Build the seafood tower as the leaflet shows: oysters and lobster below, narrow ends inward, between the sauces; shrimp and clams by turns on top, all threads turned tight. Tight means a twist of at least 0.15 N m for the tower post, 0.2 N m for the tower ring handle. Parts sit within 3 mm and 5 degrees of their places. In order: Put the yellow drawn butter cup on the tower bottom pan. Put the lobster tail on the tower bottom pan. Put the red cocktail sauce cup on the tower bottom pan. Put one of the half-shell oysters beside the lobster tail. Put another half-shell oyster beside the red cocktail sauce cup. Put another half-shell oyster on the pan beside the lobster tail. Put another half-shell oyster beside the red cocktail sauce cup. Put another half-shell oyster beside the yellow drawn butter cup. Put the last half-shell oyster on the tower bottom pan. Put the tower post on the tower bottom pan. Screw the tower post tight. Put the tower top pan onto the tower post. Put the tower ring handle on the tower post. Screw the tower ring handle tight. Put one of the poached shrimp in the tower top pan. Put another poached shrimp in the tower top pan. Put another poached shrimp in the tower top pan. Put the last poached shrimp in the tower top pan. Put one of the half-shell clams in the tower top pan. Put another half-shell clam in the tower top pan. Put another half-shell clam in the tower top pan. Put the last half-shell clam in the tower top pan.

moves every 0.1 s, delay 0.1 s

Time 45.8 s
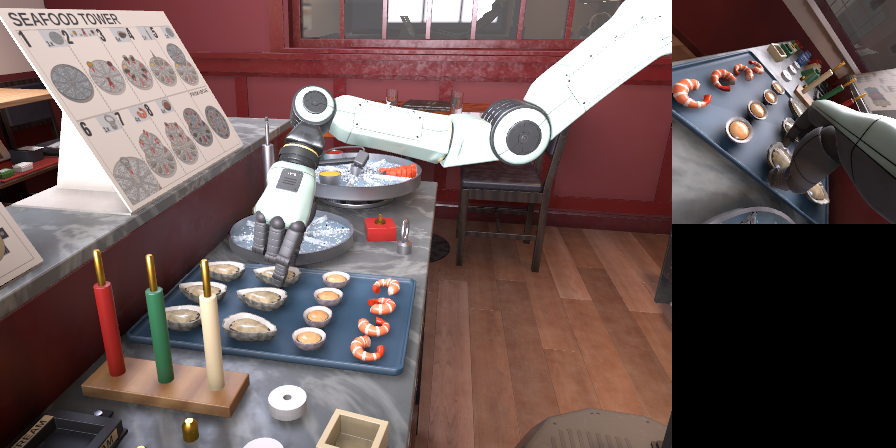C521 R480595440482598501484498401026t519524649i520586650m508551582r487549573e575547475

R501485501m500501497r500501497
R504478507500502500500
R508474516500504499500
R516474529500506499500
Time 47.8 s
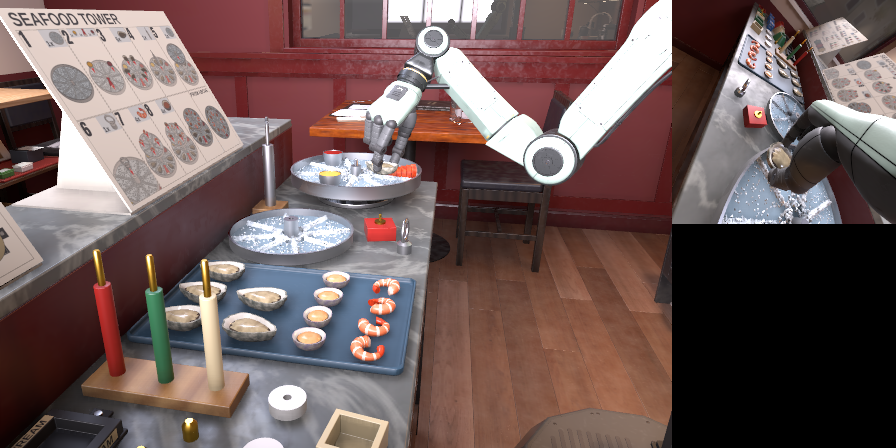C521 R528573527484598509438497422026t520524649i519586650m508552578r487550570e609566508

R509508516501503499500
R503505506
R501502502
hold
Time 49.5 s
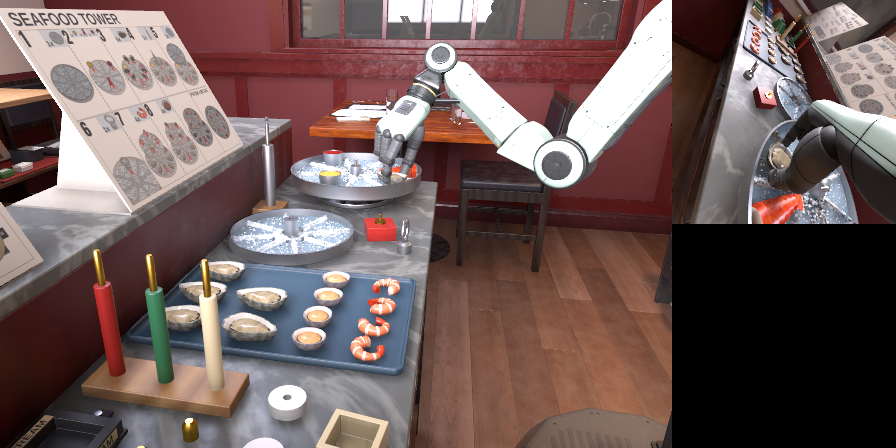C521 R533582536486599510434498425028t520523649i519588650m508552578r487550570e614568509

Rt500499500i500501500
Rt500497500i500503500
hold
hold
hold
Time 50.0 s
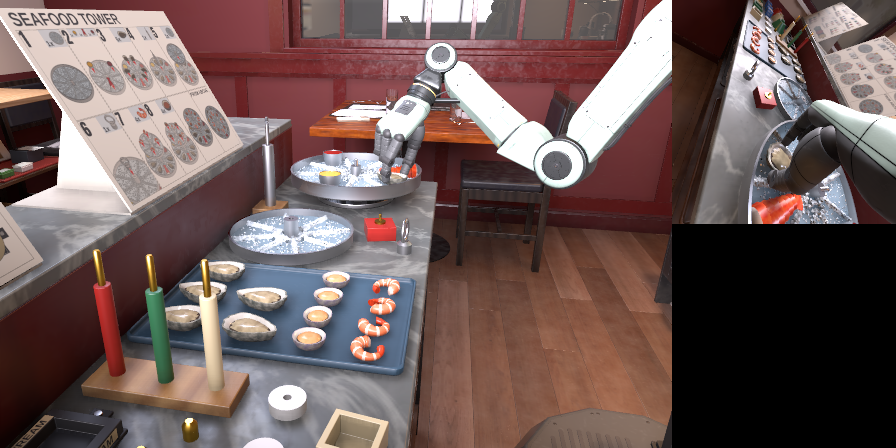C521 R533582536486598510434498425031t520521649i519591650m508552578r487550570e614568509

hold
hold
R500492500
R499483500
R493477501t500501500m500500505r500499504
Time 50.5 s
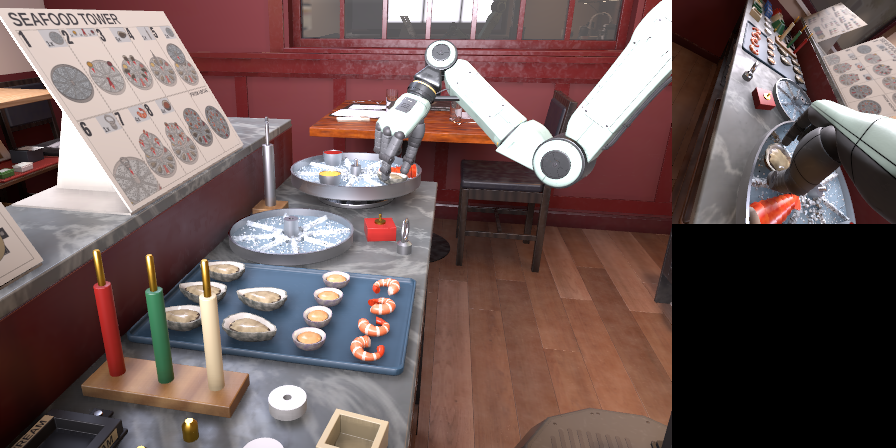C521 R533579536486598510434498425033t519520649i519591650m508552578r487550570e613568509

R488476502t500502500m500500507r500499507
R487480505m500500508r500499507
R489487508m500500506r500500506
R494494506
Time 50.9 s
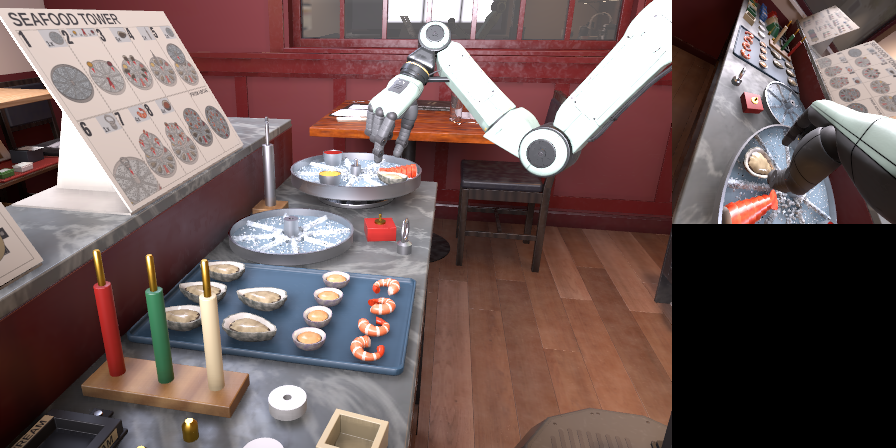C521 R528570538486599510434498425031t520521649i519591650m508552586r487548577e607563513

Rm500501502
Rr500500501
hold
Rm500500501
B500500505
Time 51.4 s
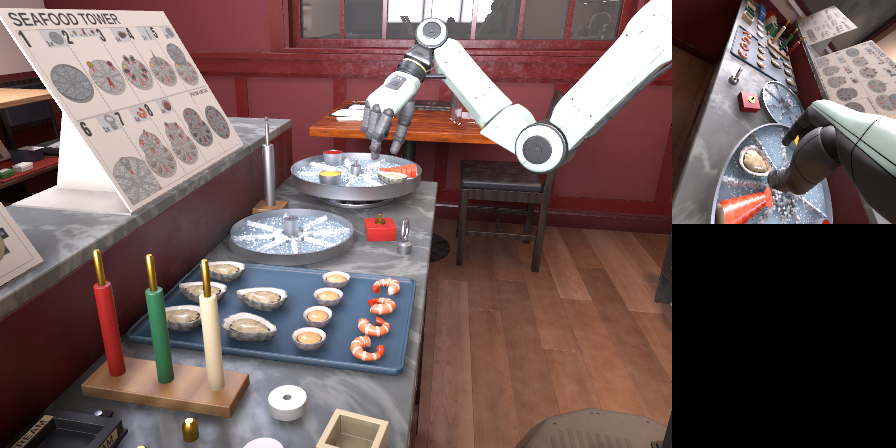C521 R527569539486599510434498425031t520522649i519591650m508553589r487549579e606562515

B499500514
B498500525
R500499498 B497500535
B497500544
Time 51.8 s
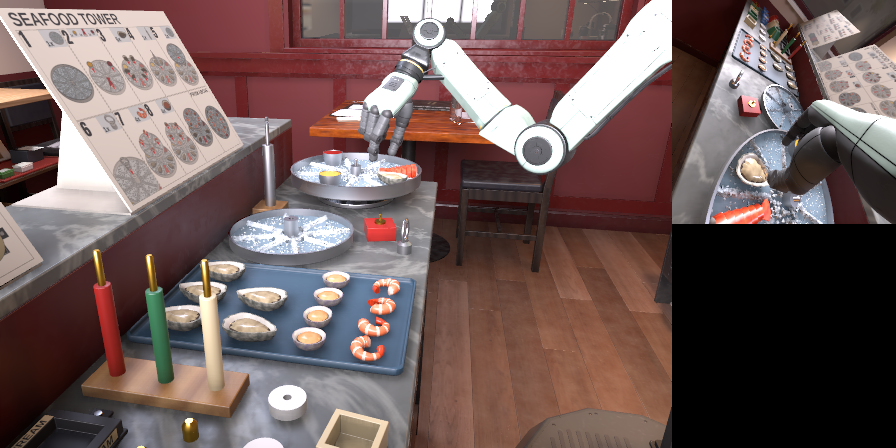C521 R525569533485599509437498422031t520522649i519591650m508552590r487549580e605562512

B496500550
B496500555
R500500499 B496500560
B495500563
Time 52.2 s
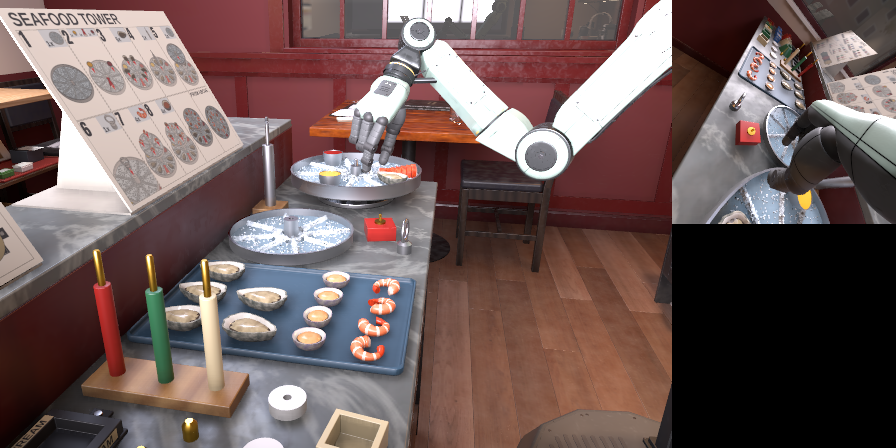C521 R519569510484599507449498414031t520522649i519591650m508552590r487549580e601562502

B495500563
B495500562
B496500559
B496500554
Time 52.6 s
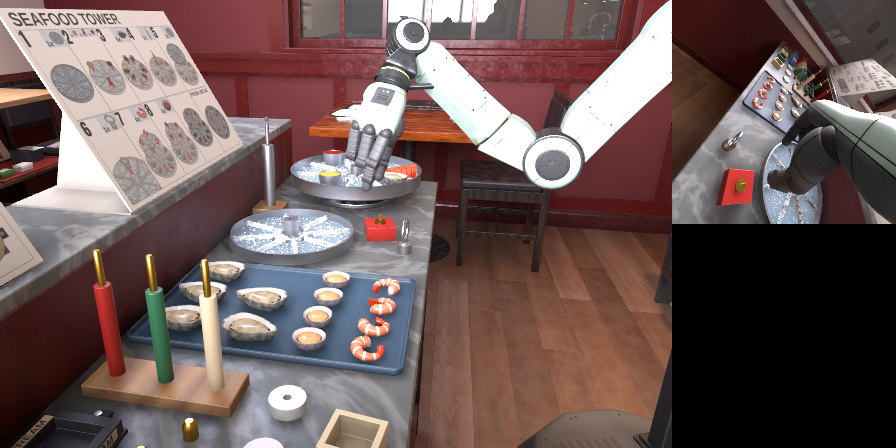C521 R517569480483598504467498406031t520522649i519591650m508552590r487549580e599562487

B496500548
B497500541
R500500501 B498500533
B498500524
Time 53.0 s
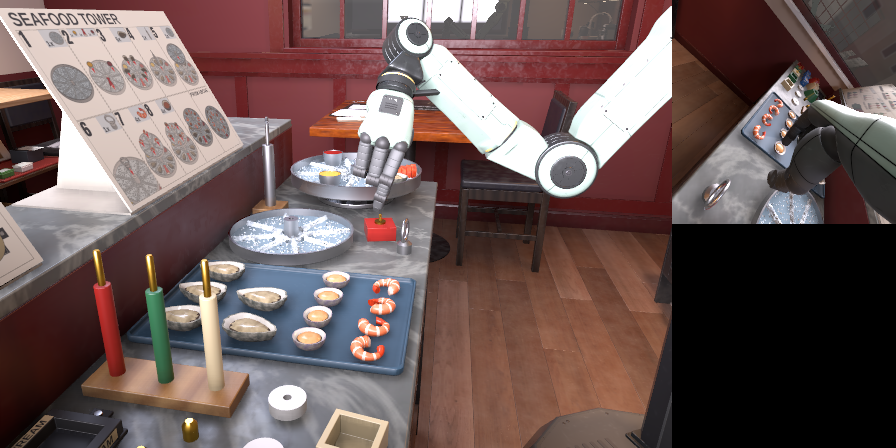C521 R519569456483598502481498402031t520522649i519591650m508552590r487549580e599562476

R499500501 B499500514
R500499502 B502500507
B512500512
B526501526
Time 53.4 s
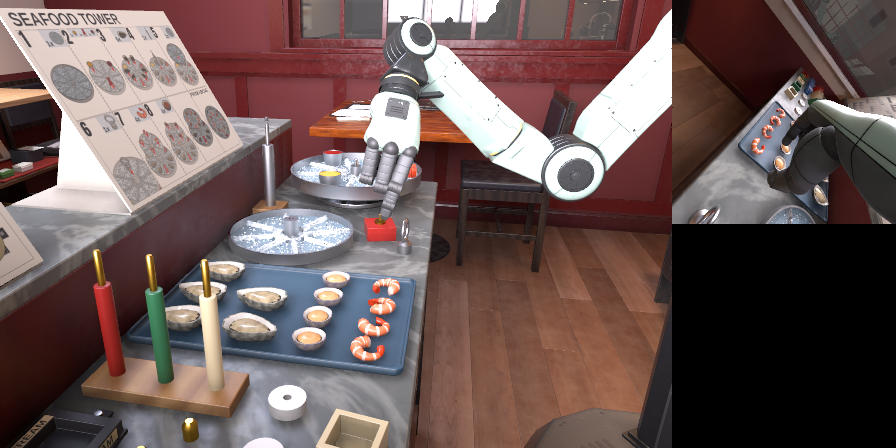C521 R521569449483598501487498401031t520522649i519591650m508552590r487549580e599562472

R497502497 B538501540
B544502545
B543502544
R502499500 B535501535
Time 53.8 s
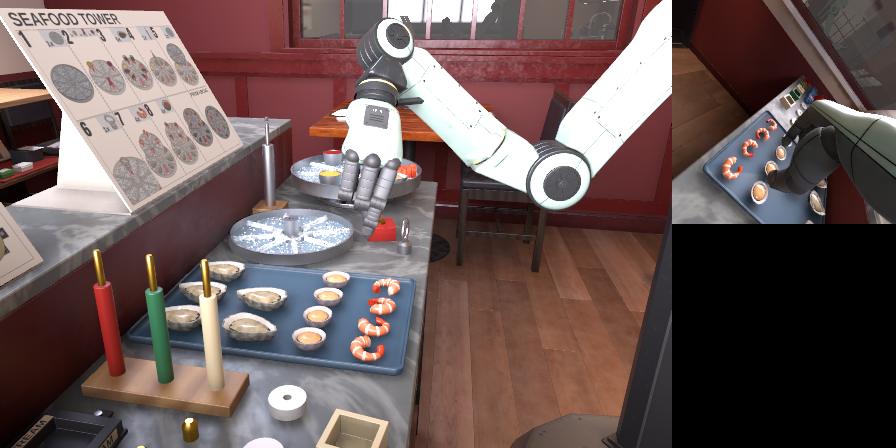C521 R510569426483598498498498400031t520522649i519591650m508552590r487549580e586562458

B521500521
hold
R502498503
hold
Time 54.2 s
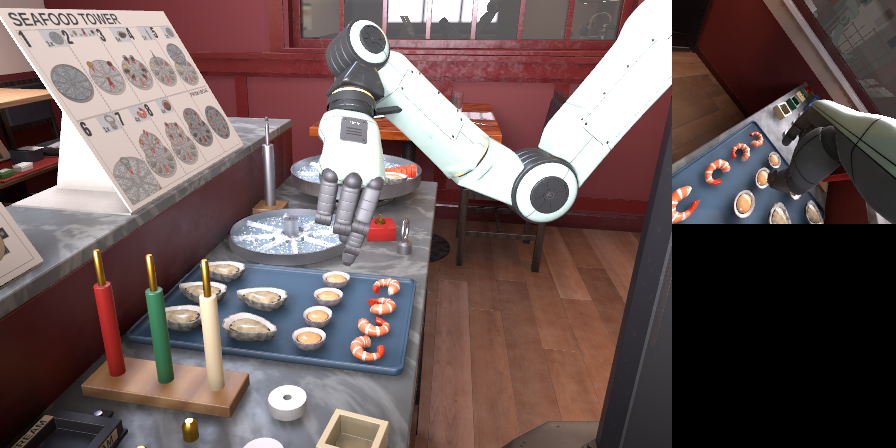C521 R504570410483599498505499400031t520522649i519591650m508552590r487549580e578562448

hold
hold
hold
hold
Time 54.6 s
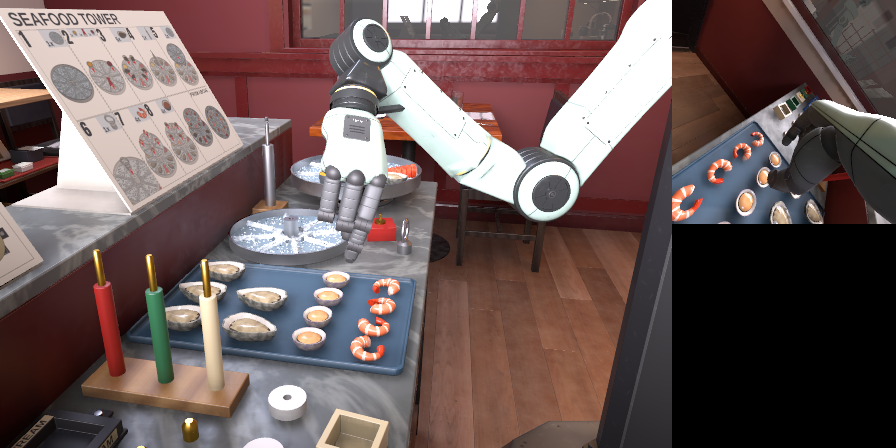C521 R505569411483599497505498400031t520522649i519591650m508552590r487549580e578562448

R498497500500501499500
R492497498500502498500t500498500i500501500
R480504496500504494500
R469511496500506491500
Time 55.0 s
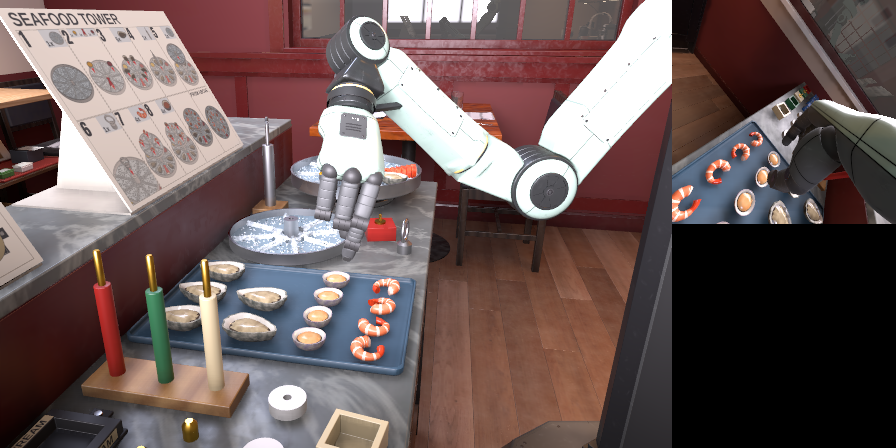C521 R504568410484599498503498400031t520521649i519591650m508552590r487549580e576561448

R466516501500507490500
R467519505499507491500
R469520508499507491500
R472519511499507492500
